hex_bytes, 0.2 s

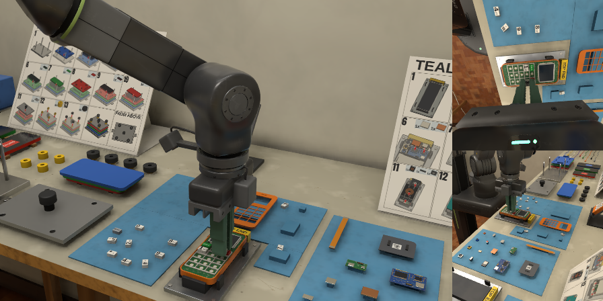R -2 402 579, 0 100 0, 44 0 90, 8. Camera 454, 0 40 92, 100 -1 0

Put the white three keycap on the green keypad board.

801802839800800800F40
